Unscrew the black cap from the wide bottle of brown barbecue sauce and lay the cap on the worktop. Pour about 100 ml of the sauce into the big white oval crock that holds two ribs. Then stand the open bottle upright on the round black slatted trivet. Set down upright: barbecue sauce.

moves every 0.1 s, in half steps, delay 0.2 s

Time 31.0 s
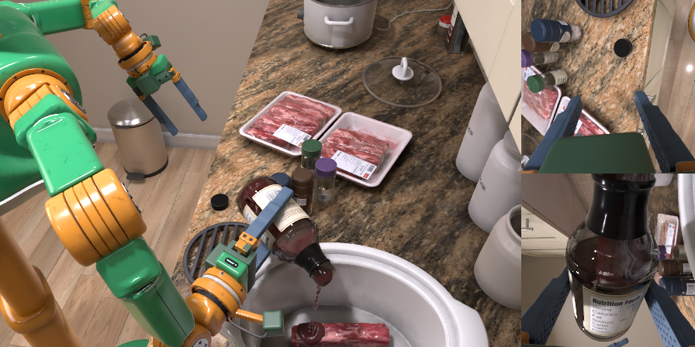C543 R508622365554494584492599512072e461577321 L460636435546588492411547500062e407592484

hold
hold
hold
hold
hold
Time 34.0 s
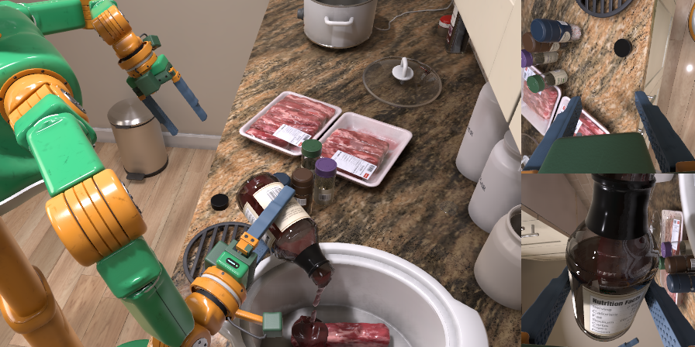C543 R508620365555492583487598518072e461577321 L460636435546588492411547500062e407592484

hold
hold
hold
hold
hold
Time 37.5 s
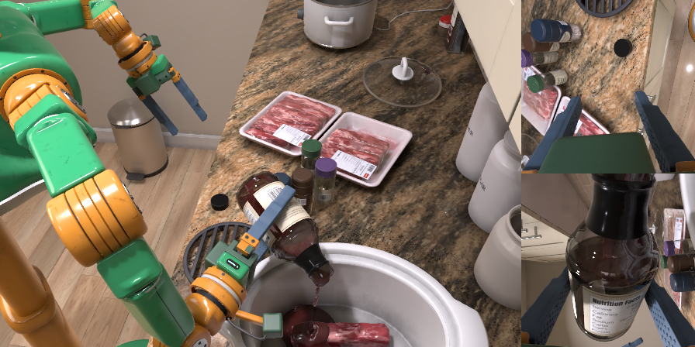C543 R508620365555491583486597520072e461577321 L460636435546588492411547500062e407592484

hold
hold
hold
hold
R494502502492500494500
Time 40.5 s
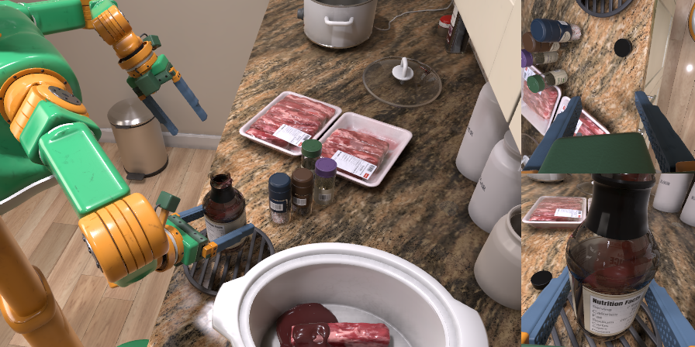C543 R484655389561536570575501434072e466591326 L460636435546588492411547500062e407592484

R495514497
hold
hold
hold
hold
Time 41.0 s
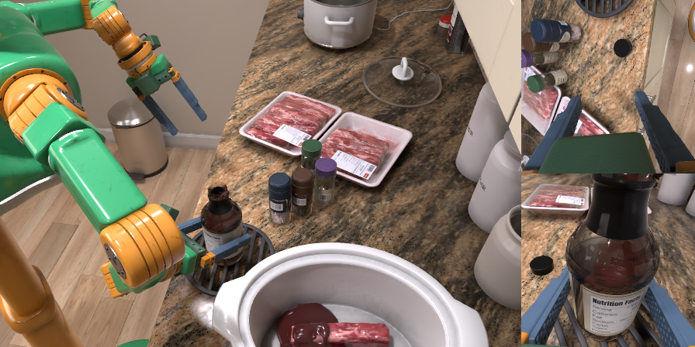C543 R483660389561537570575500434072e467596328 L460636435546588492412547500062e408592484

R496496501
hold
hold
hold
hold
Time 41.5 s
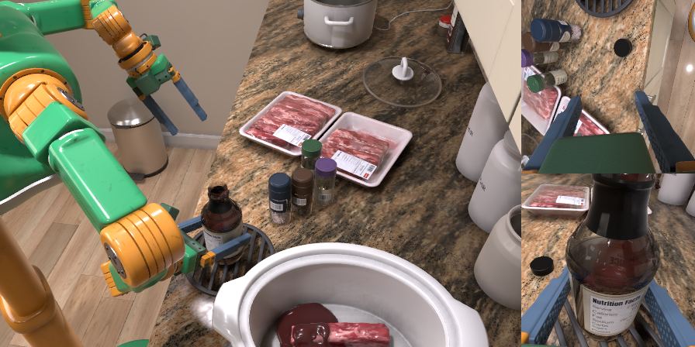C543 R483660389561537570575500434072e467595328 L460636435546588492411547500062e408592484

hold
hold
hold
hold
hold
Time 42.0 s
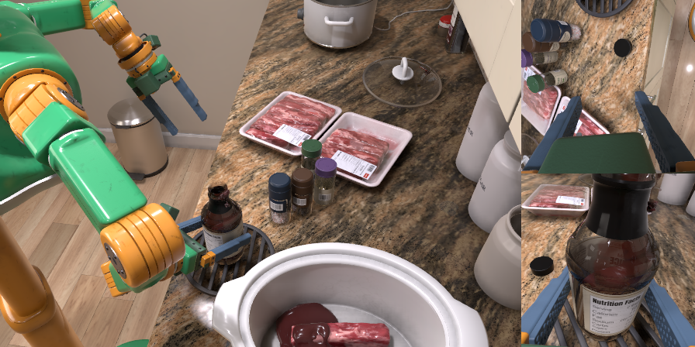C543 R483660389561537570575500434072e467595328 L460636435546588492412547500062e407592484

hold
hold
hold
hold
hold
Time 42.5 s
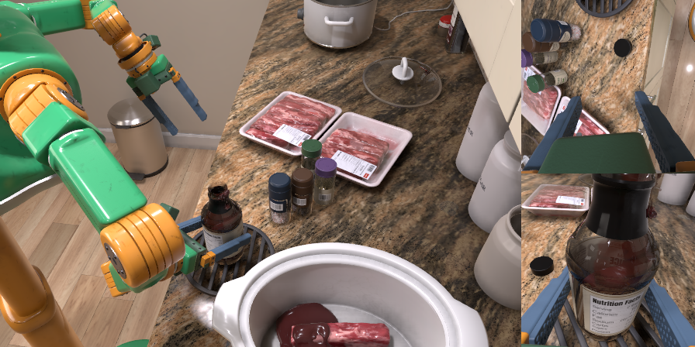C543 R483660389561537570575500434072e467595328 L460636435546588492412547500062e407592484

hold
hold
hold
hold
hold
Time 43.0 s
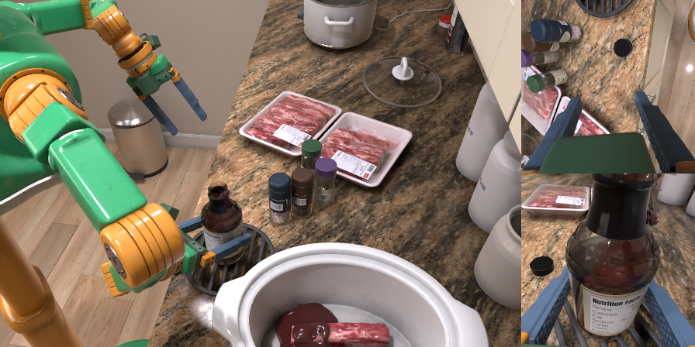C543 R483660389561537570575500434072e467595328 L460636435546588492412547500062e407592484

hold
hold
R496500501
R496504501
R496504499
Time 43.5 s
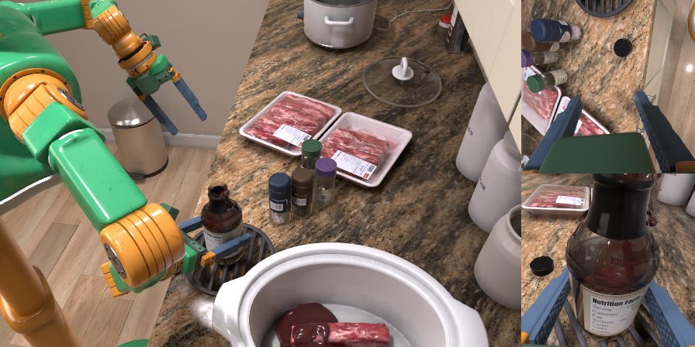C543 R483660389561537570575500434072e467596328 L460636435546588492412547500062e407592484

R496504499
R496506499
R496506501
R496498499
hold
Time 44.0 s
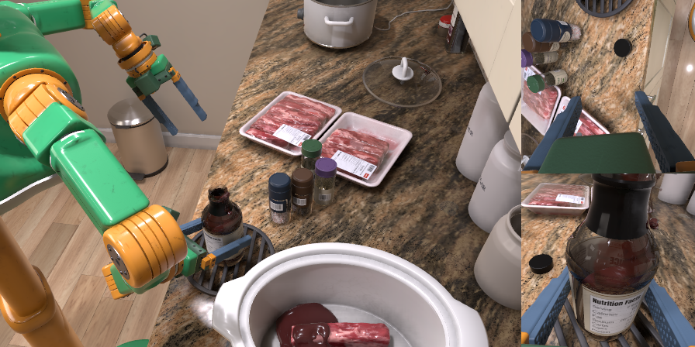C543 R483661389561537570575500434072e467597329 L460636435547588492412547500062e408592484

hold
hold
hold
hold
hold
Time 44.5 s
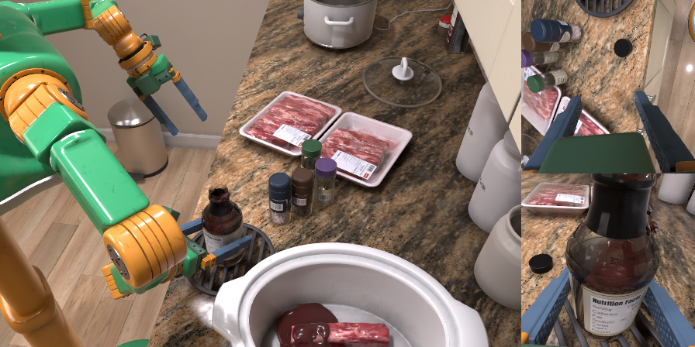C543 R483661389561537570575500434072e467597328 L460636435546588492411547500062e408592484

hold
R498498501
hold
hold
hold
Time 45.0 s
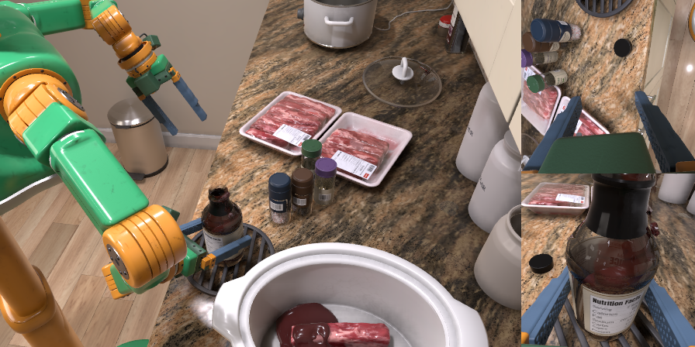C543 R483661389561537570575500434072e467597328 L460636435546588492412547500062e408592484

hold
hold
R498500501
hold
hold
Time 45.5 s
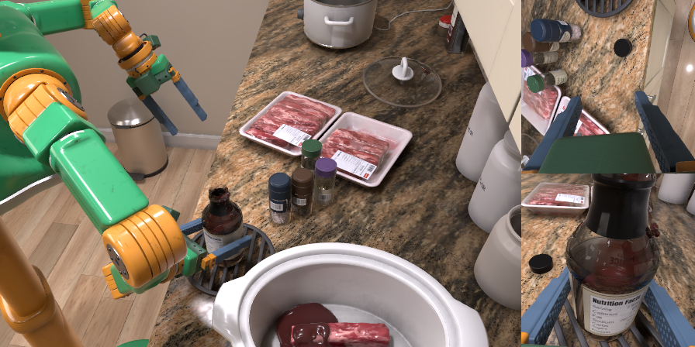C543 R484661389561537570575500434072e467597328 L460636435546588492412547500062e408592484

hold
hold
hold
R497498499
hold
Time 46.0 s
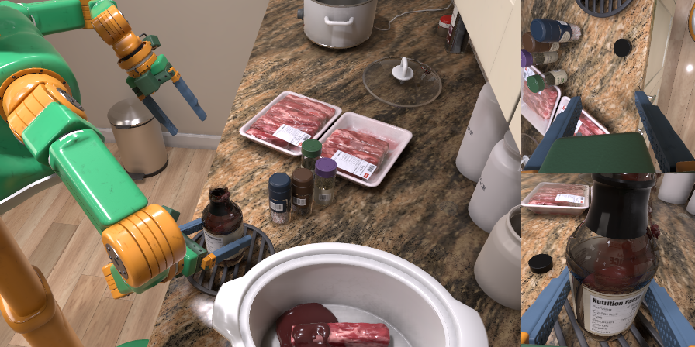C543 R484661389561537570575500434072e467597328 L460636435546588492412547500062e408592484

hold
R496498501
hold
R496498499
hold
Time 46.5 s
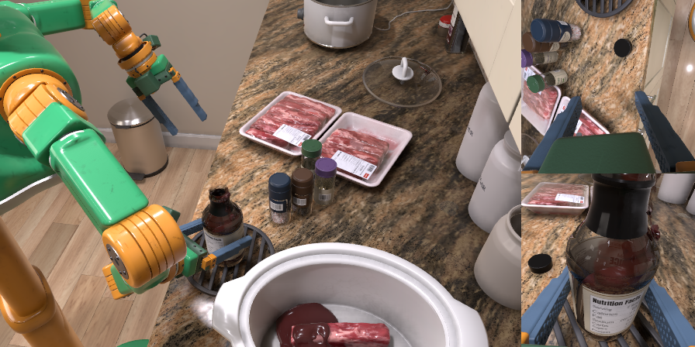C543 R484661389561537570575500434072e467597328 L460636435546588492412547500062e408592484

hold
hold
R498500501500500500510
hold
hold
